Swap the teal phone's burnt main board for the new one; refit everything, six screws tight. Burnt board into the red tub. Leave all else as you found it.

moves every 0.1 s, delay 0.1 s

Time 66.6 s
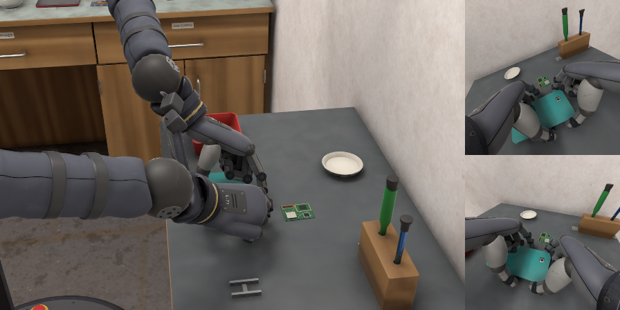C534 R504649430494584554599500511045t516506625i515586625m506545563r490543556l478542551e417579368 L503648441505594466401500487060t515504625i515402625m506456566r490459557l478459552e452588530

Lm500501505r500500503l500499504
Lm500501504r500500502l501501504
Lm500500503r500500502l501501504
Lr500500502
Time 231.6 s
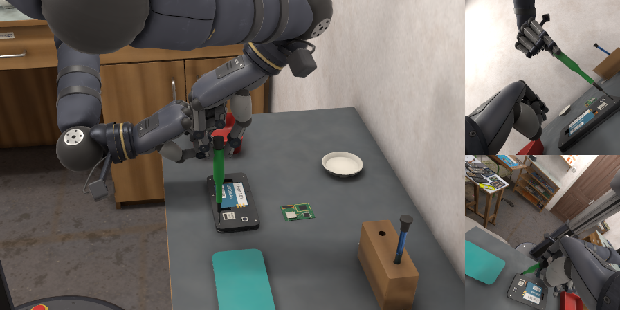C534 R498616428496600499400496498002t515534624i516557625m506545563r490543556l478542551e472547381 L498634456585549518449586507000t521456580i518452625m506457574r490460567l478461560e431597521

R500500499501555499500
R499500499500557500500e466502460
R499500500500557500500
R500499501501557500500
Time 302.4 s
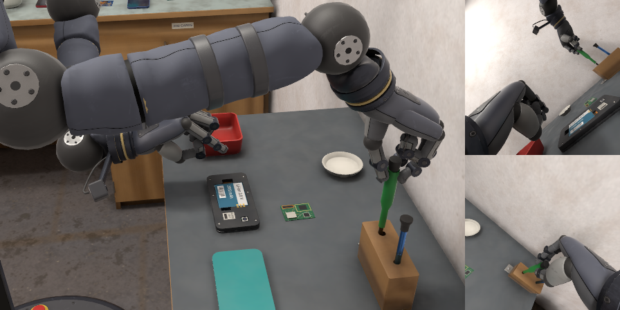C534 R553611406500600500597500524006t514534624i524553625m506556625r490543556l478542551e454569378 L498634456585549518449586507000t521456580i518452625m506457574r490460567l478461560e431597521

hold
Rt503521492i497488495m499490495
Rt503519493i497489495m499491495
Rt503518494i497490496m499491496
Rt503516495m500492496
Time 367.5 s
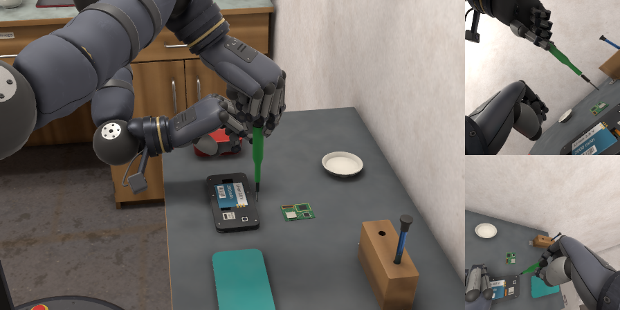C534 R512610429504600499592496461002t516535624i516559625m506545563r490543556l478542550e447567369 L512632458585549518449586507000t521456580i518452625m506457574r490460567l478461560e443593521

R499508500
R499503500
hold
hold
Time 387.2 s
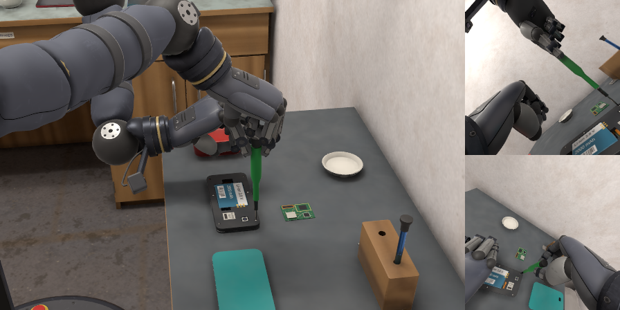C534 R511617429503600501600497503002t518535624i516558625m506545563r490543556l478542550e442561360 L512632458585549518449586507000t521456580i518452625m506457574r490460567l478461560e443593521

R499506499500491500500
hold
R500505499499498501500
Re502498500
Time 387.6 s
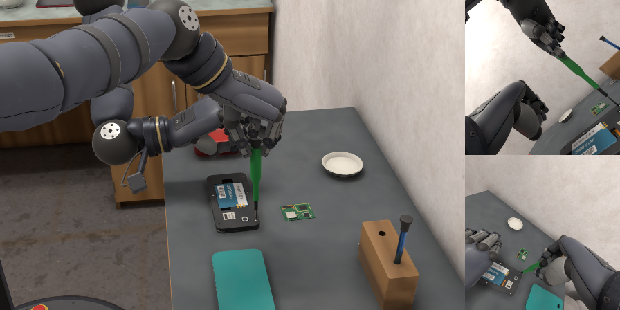C534 R511617429503600501599497513002t517535624i516558625m506545563r490543556l478542550e441559358 L512632458585549518449586507000t521456580i518452625m506457574r490460567l478461560e443593521

hold
hold
R499506499500496501500
R500505499500492501500
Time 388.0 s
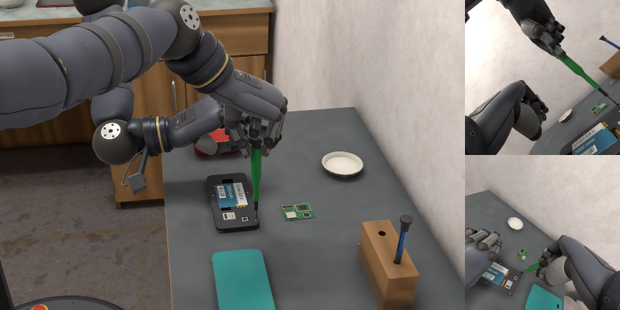C534 R511617429503600501599497514002t517535624i516558625m506545563r490543556l478542550e442558358 L512632458585549518449586507000t521456580i518452625m506457574r490460567l478461560e443593521

R500505499500490501500
R500506499500491500500
R500505498500495500500
R499505499500498501500
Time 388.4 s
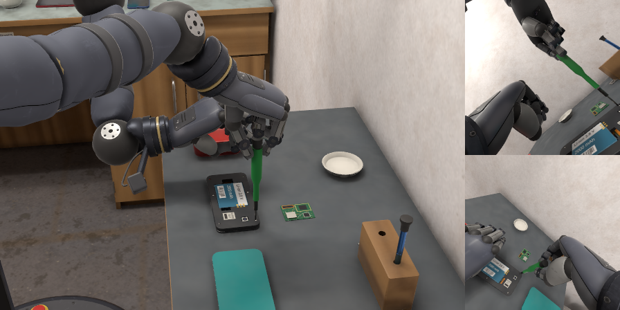C534 R511617429503600502596497526002t515535624i516559625m506545563r490543556l478542550e441555356 L512632458585549518449586507000t521456580i518452625m506457574r490460567l478461560e443593521

hold
hold
R499504500
R499502499
R499500499
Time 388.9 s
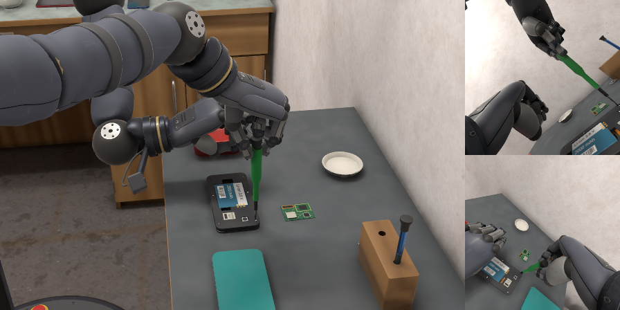C534 R511617429502600502596497527002t515535624i516559625m506545563r490543556l478542550e441555356 L512632458585549518449586507000t521456580i518452625m506457574r490460567l478461560e443593521

R500497500499501500500
R501496502498509500500
R502497503498520500500
R501499503499532500500e511520521
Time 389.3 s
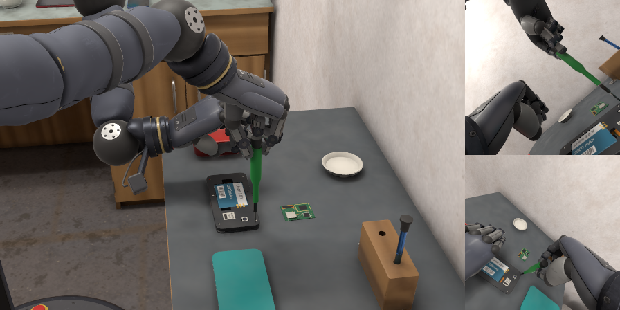C534 R511616429502600500598498518002t513535624i516558625m506545563r490543556l478542550e443558358 L512632458585549518449586507000t521456580i518452625m506457574r490460567l478461560e443593521

R500499501499540500500
R500499501499537500500
R500500500499528500500t506526489
R500501500500515500500
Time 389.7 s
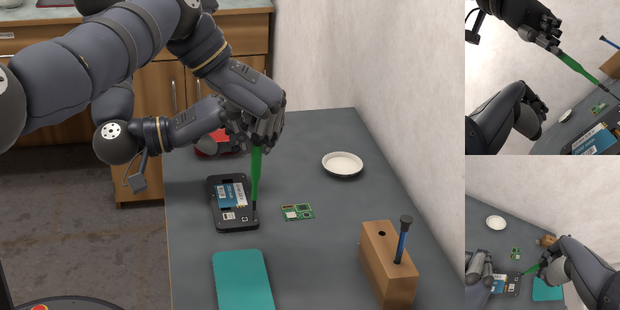C534 R512616429501600498594498467002t513535624i516558625m506545563r490543556l478542550e447567369 L512632458585549518449586507000t521456580i518452625m506457574r490460567l478461560e443593522

R500501500500505500500
hold
hold
R500501500
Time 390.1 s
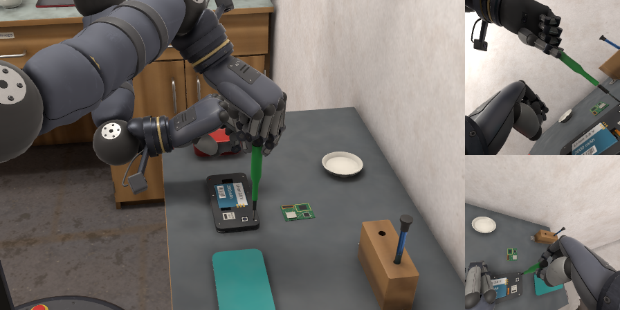C534 R512616429501600498591498459002t514535624i516558625m506545563r490543556l478542550e448568370 L512632458585549518449586507000t521456580i518452625m506457574r490460567l478461560e443593522

hold
hold
hold
R499499500501500499500
R499498500503500498500
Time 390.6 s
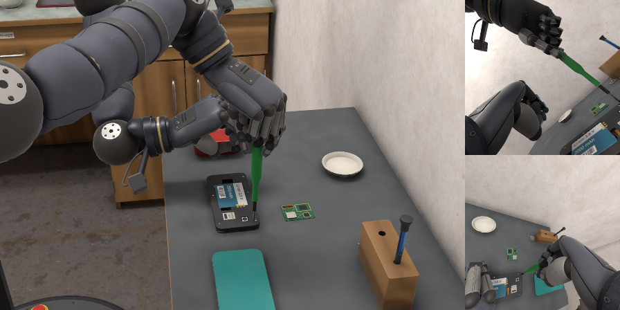C534 R512616429501600498591498459002t514535624i516558625m506545563r490543556l478542550e448568370 L512632458585549518449586507000t521456580i518452625m506457574r490460567l478461560e443593522

R499499500
R500501500t507526489
R500501500
hold
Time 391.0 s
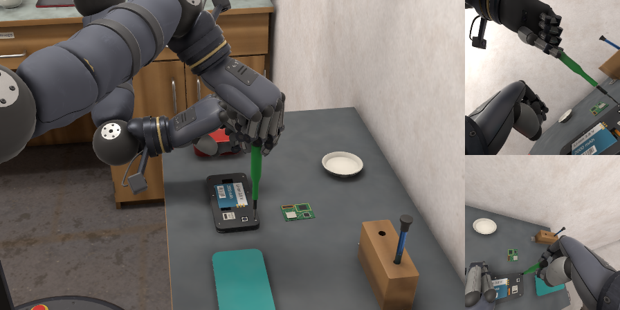C534 R511616429503600501591498459002t515535624i516558625m506545563r490543556l478542550e446568369 L512632458585549518449586507000t521456580i518452625m506457574r490460567l478461560e443593522

hold
R500501500
R501501501
R501501501t502527489i505474488
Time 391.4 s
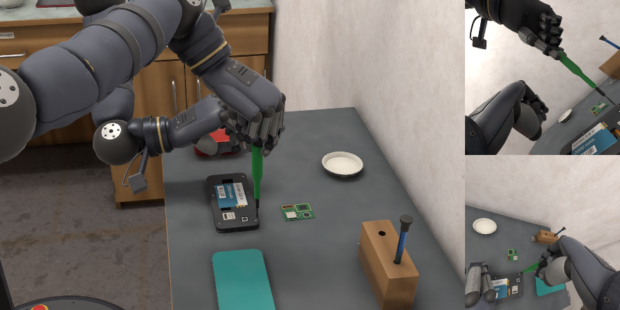C534 R511616429503600501591498459002t518534624i516558625m506545563r490543556l478542550e446568369 L512632458585549518449586507000t521456580i518452625m506457574r490460567l478461560e443593522

R500501500
R500501500
hold
hold
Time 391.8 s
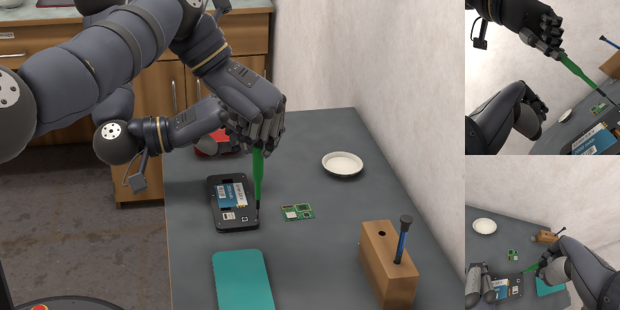C534 R512617429503600501591498459002t517535624i516558625m506545563r490543556l478542550e446568369 L512632458585549518449586507000t521456580i518452625m506457574r490460567l478461560e443593522

R500499500
R500497500
R499497499
R497499498t501526489i505474487
hold
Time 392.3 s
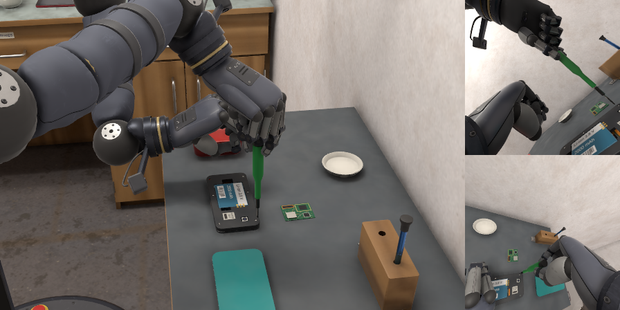C534 R511616429503600501591498459002t517535624i516558625m506545563r490543556l478542550e446568368 L512632458585549518449586507000t521456580i518452625m506457574r490460567l478461560e443593522

R499501500
hold
hold
hold
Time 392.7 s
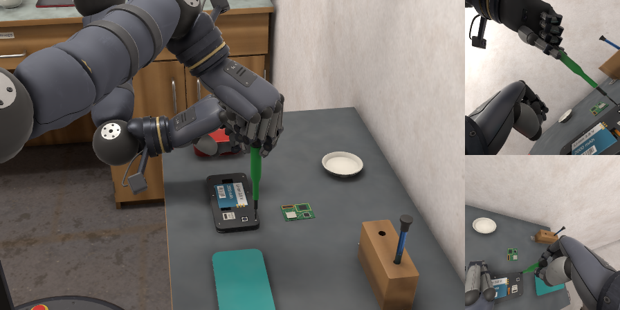C534 R511616429503600501591498459002t517534624i516558625m506545563r490543556l478542550e446568368 L512632458585549518449586507000t521456580i518452625m506457574r490460567l478461560e443593522

R500500500
hold
R500501500
R500502500
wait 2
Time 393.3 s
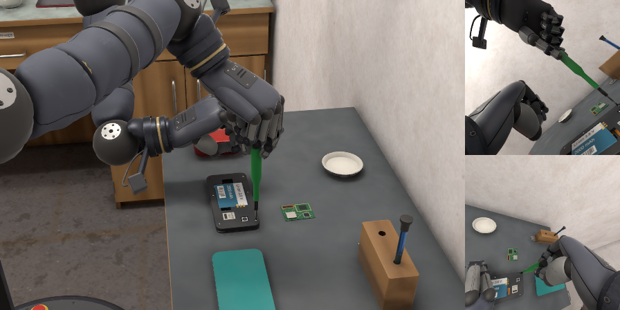C534 R511617429503600501591498459002t517534624i516558625m506545563r490543556l478542550e446568369 L512632458585549518449586507000t521456580i518452625m506457574r490460567l478461560e443593522

hold
R500499500
R500498500
hold
R500500500
R500501500e501497499
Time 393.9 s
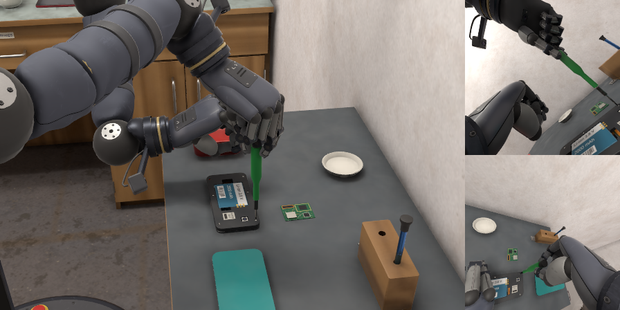C534 R511617429503600501591498459002t517534624i516558625m506545563r490543556l478542550e446568368 L512632458585549518449586507000t521456580i518452625m506457574r490460567l478461560e443593522

R499502500
hold
hold
hold
R500499500
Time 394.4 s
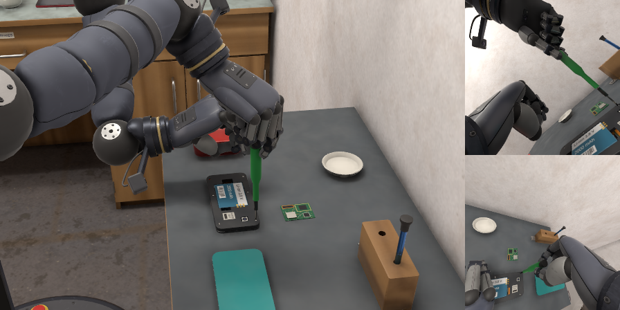C534 R511617429503600501591498459002t517534624i516558625m506545563r490543556l478542550e446567368 L512632458585549518449586507000t521456580i518452625m506457574r490460567l478461560e443593521

R500498500
hold
R500500500
R500501500
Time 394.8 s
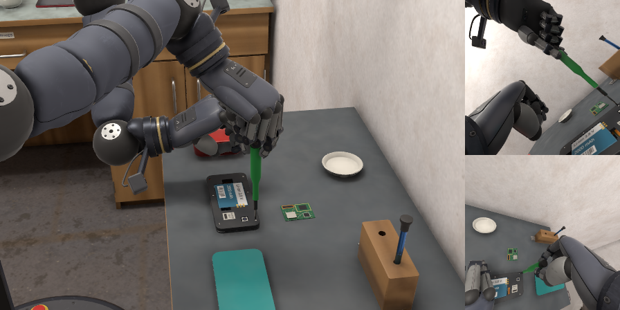C534 R511617429503600501591498459002t517534624i516558625m506545563r490543556l478542550e446567368 L512632458585549518449586507000t521456580i518452625m506457574r490460567l478461560e443593521

R500502500
hold
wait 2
R499501500
R499502500
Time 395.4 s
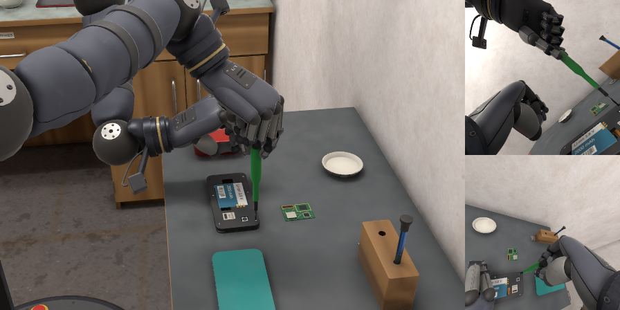C534 R511617429503600501591498459002t517534624i516558625m506545563r490543556l478542550e446567368 L512632458585549518449586507000t521456580i518452625m506457574r490460567l478461560e443593521

R499503500
R499504500
R499505500
R499506500
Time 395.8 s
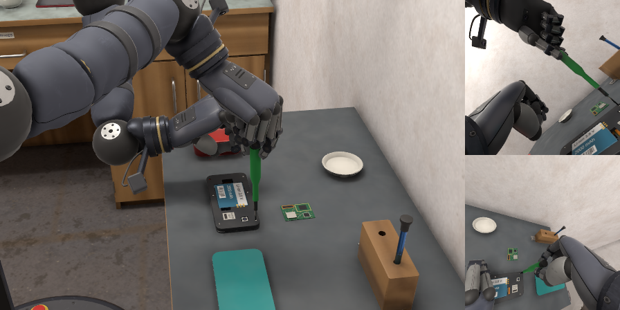C534 R511617429503600501591497459002t517534624i516558625m506545563r490543556l478542550e446567368 L512632458585549518449586507000t521456580i518452625m506457574r490460567l478461560e443593521

hold
R499506499
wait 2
R499506499500494501500
R499506498500488501500
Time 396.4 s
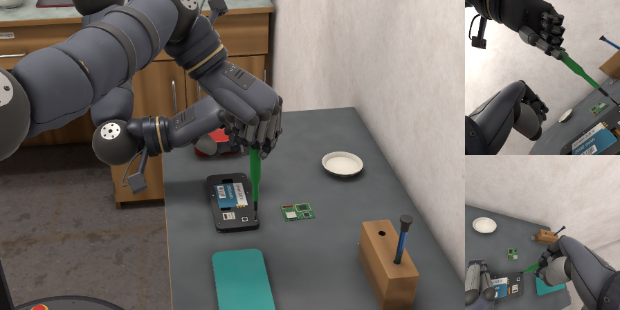C534 R511617429504600501591497460002t517534624i516558625m506545563r490543556l478542550e445567368 L512632458585549518449586507000t521456580i518452625m506457574r490460567l478461560e443593521

R499506497500486500500
R500506498500487500500
R500506499500492501500t500526489
hold
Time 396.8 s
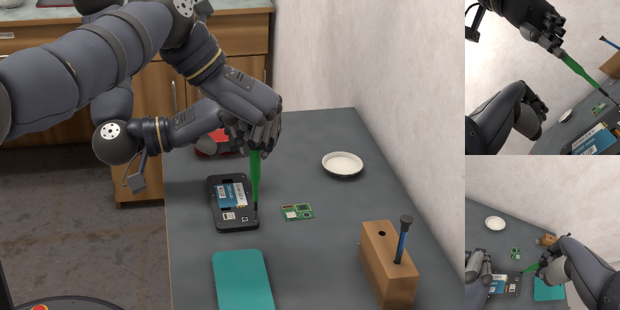C534 R511617428504600502597496477002t517535624i516558625m506545563r490543556l478542550e443564364 L512632458585549518449586507000t521456580i518452625m506457574r490460567l478461560e443593521

R500505500499499501500
hold
hold
R500506498500494501500
